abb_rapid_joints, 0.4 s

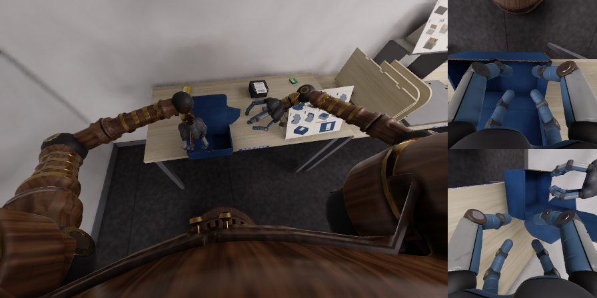R joints 74 72 -104 100 123 -58 -33, 624 -247 163, 5 81 -59, 73 37 57, 68, tips 0 -44 179, 43 0 179, 0 43 179, -44 0 179. L joints 40 66 -95 117 67 -94 31, 551 68 123, -1 -4 -100, -70 72 -2, 60, tips 0 40 179, 40 0 179, 0 -40 178, -40 0 179. Torso joints 364. Base. Camera 103 -12 811, 49 -7 -87, -15 -99 0
T_ROB_R: MoveAbsJ [74.3,72.3,-103.6,99.8,123.3,-57.7,-33.0], vmax, fine, tool0;
T_ROB_R: g_MoveTo 67.5;
T_ROB_R: Set_thumb [0.0,-43.7,178.9];
T_ROB_R: Set_index [43.2,0.2,178.6];
T_ROB_R: Set_middle [-0.3,43.5,179.3];
T_ROB_R: Set_ring [-43.7,-0.4,179.0];
T_ROB_L: MoveAbsJ [40.3,66.3,-95.4,117.4,67.3,-94.2,31.1], vmax, fine, tool0;
T_ROB_L: g_MoveTo 60.2;
T_ROB_L: Set_thumb [0.0,39.9,178.6];
T_ROB_L: Set_index [40.1,-0.1,178.6];
T_ROB_L: Set_middle [-0.3,-39.9,178.4];
T_ROB_L: Set_ring [-39.6,0.2,178.6];
Set_torso [364.3];
Set_base [0.0,0.0,0.0];

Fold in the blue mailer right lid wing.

T_ROB_R: MoveAbsJ [71.3,69.6,-100.9,92.8,124.4,-49.7,-29.2], vmax, fine, tool0;
T_ROB_R: Set_middle [-0.3,43.4,179.4];
T_ROB_R: Set_ring [-43.4,-0.4,178.9];
T_ROB_L: MoveAbsJ [34.4,64.1,-97.9,107.0,63.1,-90.4,28.4], vmax, fine, tool0;
T_ROB_L: g_MoveTo 60.4;
T_ROB_L: Set_index [40.0,0.0,178.7];
T_ROB_L: Set_middle [-0.3,-40.3,178.6];
T_ROB_L: Set_ring [-39.9,-0.3,178.4];
Set_torso [363.1];
Set_base [-0.1,0.0,0.0];
